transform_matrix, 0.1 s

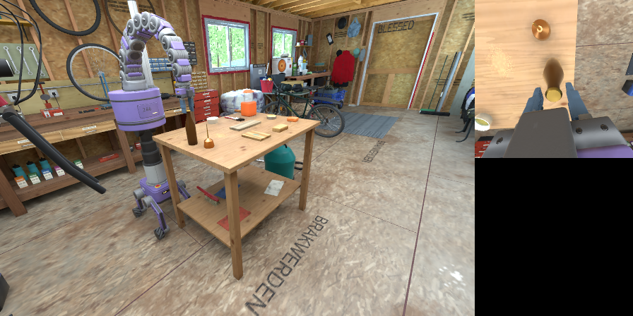R 584 35 1070, -1 0 -100, 9 -100 0, 45. Base. Camera 1571 -631 1289, -62 66 -42, 75 66 -5
matrix: 0.996 0.088 -0.011 0.584 0.088 -0.996 -0.004 0.035 -0.012 0.003 -1.000 1.070; gripper: 0.045
base: 0.000 0.000 0.000

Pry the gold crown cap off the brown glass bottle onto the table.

matrix: 0.996 0.089 -0.009 0.584 0.089 -0.996 -0.005 0.035 -0.009 0.004 -1.000 1.068; gripper: 0.044
